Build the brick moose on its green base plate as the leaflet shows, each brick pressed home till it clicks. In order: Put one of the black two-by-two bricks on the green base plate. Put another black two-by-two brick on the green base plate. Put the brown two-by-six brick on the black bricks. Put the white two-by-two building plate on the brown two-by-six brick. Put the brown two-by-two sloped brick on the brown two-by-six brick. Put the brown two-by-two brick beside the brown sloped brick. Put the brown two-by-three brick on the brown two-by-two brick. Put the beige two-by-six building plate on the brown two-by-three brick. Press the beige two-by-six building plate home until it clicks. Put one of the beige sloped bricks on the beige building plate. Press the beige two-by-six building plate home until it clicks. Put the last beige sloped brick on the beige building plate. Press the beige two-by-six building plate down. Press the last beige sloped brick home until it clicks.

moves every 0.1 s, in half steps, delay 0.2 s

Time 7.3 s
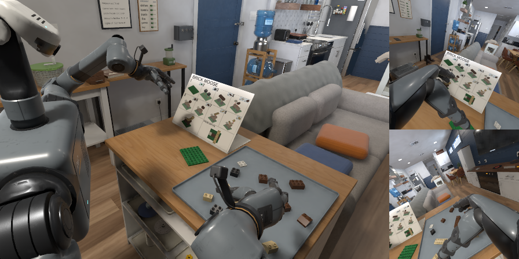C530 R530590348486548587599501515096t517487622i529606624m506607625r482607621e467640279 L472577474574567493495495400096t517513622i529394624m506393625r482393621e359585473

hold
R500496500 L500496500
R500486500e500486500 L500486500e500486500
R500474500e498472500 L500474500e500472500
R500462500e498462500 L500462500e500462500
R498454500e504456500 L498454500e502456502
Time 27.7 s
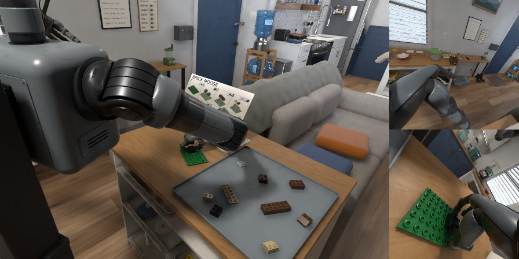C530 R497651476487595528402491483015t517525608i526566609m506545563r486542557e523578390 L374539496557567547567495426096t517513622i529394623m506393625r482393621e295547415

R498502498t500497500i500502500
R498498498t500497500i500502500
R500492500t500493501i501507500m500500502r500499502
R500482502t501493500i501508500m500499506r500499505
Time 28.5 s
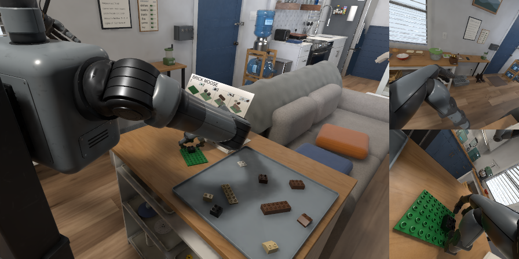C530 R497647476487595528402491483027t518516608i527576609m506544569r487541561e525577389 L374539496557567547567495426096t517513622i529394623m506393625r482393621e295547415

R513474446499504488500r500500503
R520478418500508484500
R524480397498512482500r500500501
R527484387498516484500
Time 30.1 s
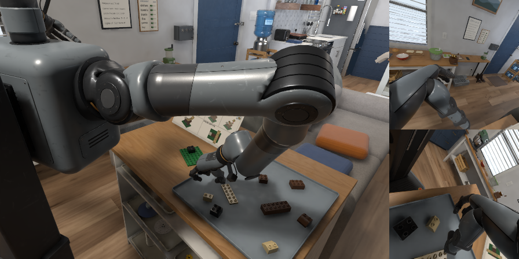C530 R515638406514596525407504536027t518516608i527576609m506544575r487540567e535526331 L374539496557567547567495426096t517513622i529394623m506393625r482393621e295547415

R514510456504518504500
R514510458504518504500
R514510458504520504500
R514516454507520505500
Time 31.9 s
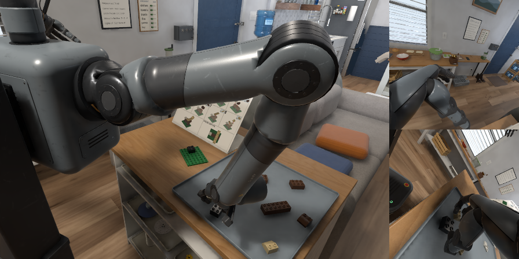C530 R521649387516595526427494568027t518516608i527576609m506544575r487540567e534521330 L374539496557567547567495426096t517513622i529394623m506393625r482393621e295547415

Rt500504500i500495500
Ri500495500
Ri500495500
Rt499502500i499495500
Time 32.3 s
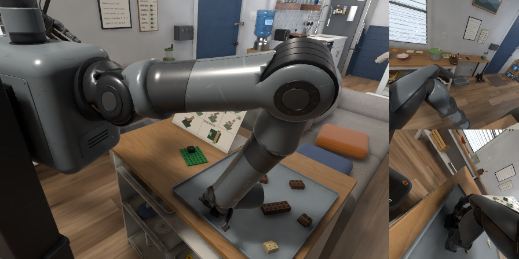C530 R522652387518595526428495569019t518521608i526570609m506544575r487540567e534523330 L374539496557567547567495426096t517513622i529394623m506393625r482393621e295547415

Rt500502499i500496498
Rt501511496i499489494m500500498r500500497
Rt503519493i499483490m500500497
Rt503521492i499481489r500500497
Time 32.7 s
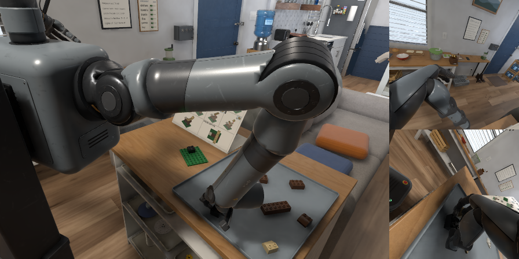C530 R522652387518595526428495569016t517522608i526566609m506544574r487540567e534523330 L374539496557567547567495426096t517513622i529394623m506393625r482393621e295547415

Rt503523492i498478488m500500497r500500497
Rm500500497r500500497
Rt503522491i498478487m500500497r500500497
R500494500m500500497r500500497
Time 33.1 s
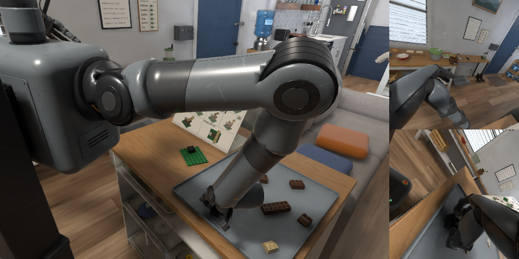C530 R522652387518595526428495569014t517524607i526566609m506544571r487540563e534523330 L374539496557567547567495426096t517513622i529394623m506393625r482393621e295547415

R500488500
R500478500m500500497r500501497
R498468504
R496462517498490498500m500500497
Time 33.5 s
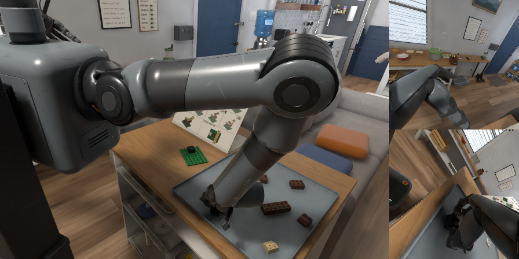C530 R522650387518595525428495569014t517524608i526566610m506544568r487540559e534520331 L374539496557567547567495426096t517513622i529394623m506393625r482393621e295547415

R493464531496480496500m500501498r500501499
R490474539494478497500
R490484541494478497500
R490490541496476496500
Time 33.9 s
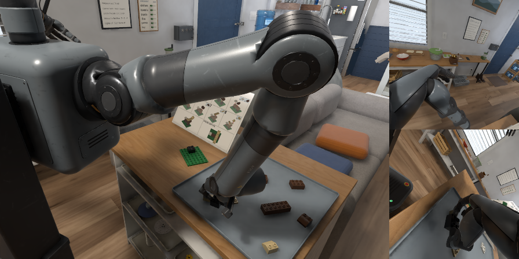C530 R521643391517595525423497564014t517524608i526566610m506544565r487541557e532515332 L374539496557567547567495426096t517513622i529394623m506393625r482393621e295547415

R488490541496476496500
R488490541496478496500
R490492537498480496500
R491496535498480496500
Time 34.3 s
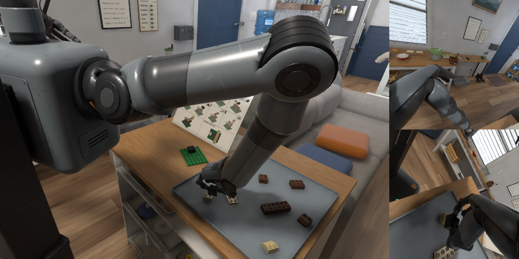C530 R518640400516596524413502549014t517524608i526566610m506545564r487542557e534518333 L374539496557567547567495426096t517513622i529394623m506393625r482393621e295547415

R492498537496480496500
R492498537494480497500
R490498537496480496500
R488498545496478496500
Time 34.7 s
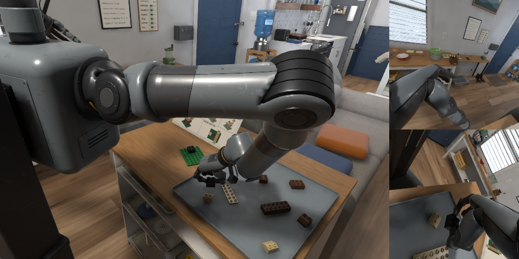C530 R516639408516596524407506536014t517524608i526566610m506545564r487542557e536529330 L374539496557567547567495426096t517513622i529394623m506393625r482393621e295547415

R481496576496468498500
R474498607496460500500
R470502624498460504500
R470506626501466510500
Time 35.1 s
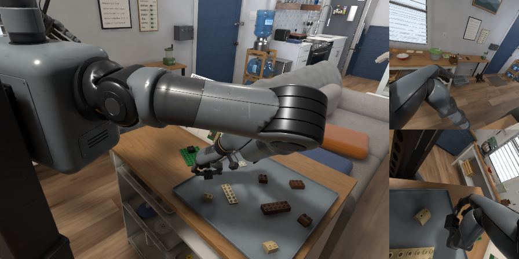C530 R512638423512596525401509513014t516524608i526566610m506545564r487542557e540549340 L374539496557567547567495426096t517513622i529394623m506393625r482393621e295547415

R471512617504472516500
R474516605506480518500
R478520583506486518500
R486522560503492514500
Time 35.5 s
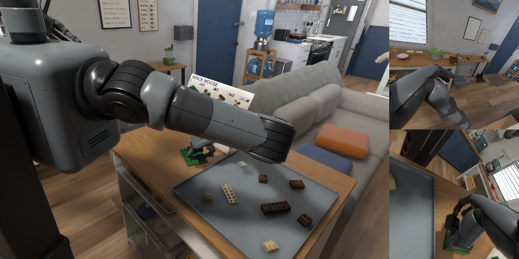C530 R506641450497596527401500489014t516524608i526566610m506545564r487542557e537568364 L374539496557567547567495426096t517513622i529394623m506393625r482393621e295547415

R493520533503496508500
R497514514
R498508504
R500502500
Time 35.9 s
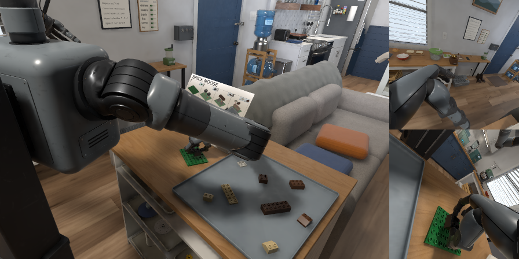C530 R503645461487595528402492483014t516524608i526566610m506545564r487542557e533574373 L374539496557567547567495426096t517513622i529394623m506393625r482393621e295547415

hold
hold
hold
R500506498498502500500t505522491i498477486m500500499r500501499
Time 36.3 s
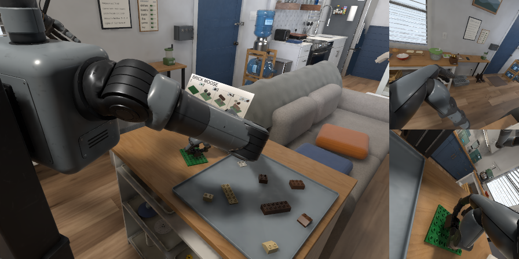C530 R502646461487595529402492483014t516524608i526566610m506545564r487542557e532574374 L374539496557567547567495426096t517513622i529394623m506393625r482393621e295547415

R500514496498504500500
R500520496
R500520496500502500500
R498516498
R500510500500502500500
